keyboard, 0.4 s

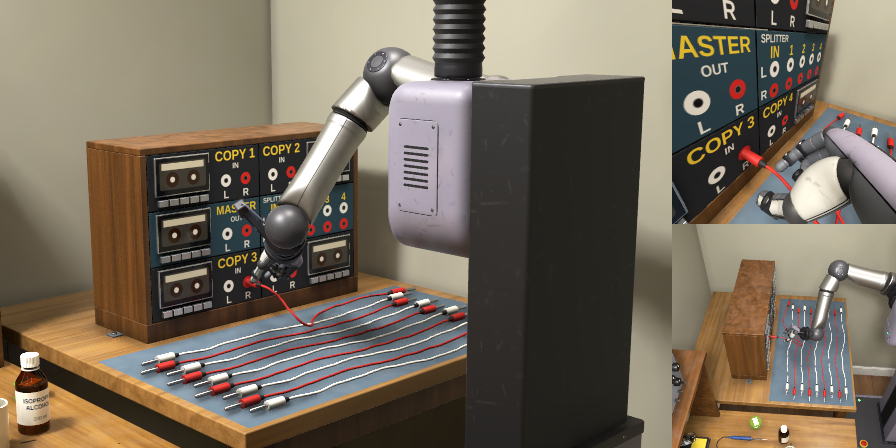R -132 435 1763, -57 72 40, 58 1 81, 14, tips 13 21 104, 13 58 105, 5 36 62, -8 34 55. Base. Camera 1334, 0 19 98, 100 0 0

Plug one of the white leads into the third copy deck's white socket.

> a32 f8 s41 q25 j2
